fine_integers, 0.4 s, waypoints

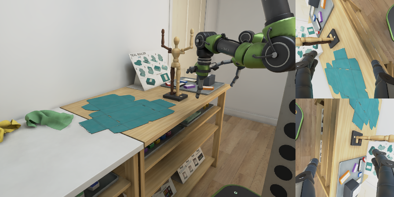R 330 -136 176, 59 31 -74, 66 35 67, 126, tips 0 -75 146, 12 74 147, -12 74 147. L 331 136 175, 59 -31 -74, -66 35 -67, 126, tips 0 75 145, 12 -74 147, -12 -74 147. Base. Camera -292 949 436, 73 -60 -32, -64 -77 -1
32974,-13627,17578,13550,22517,8636,12610,0,-7489,14557,1152,7369,14672,-1151,7369,14672,33145,13609,17522,-13558,22504,-8647,12610,0,7517,14544,1151,-7406,14654,-1151,-7405,14655,0,0,0

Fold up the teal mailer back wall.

32961,-13517,17603,13545,22515,8635,12610,0,-7483,14560,1152,7360,14675,-1151,7360,14675,33128,13719,17511,-13552,22492,-8662,12610,0,7519,14542,1152,-7410,14652,-1151,-7410,14652,1537,11800,832
